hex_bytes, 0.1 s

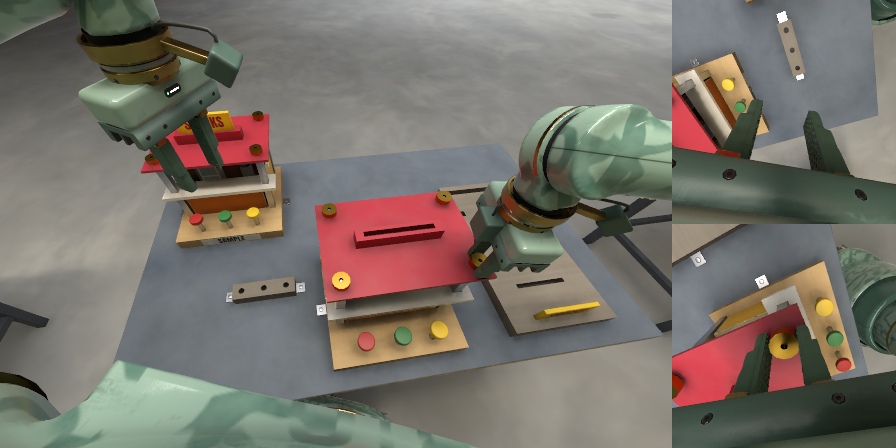R 226 358 195, 1 100 0, -4 0 -100, 26. L -179 228 260, 0 100 0, -40 0 -92, 42. Base. Camera 584, 0 80 60, 100 0 0

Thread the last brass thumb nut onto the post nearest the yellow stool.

8018057FB8037FBACDDA48008008008008008009DF800800800
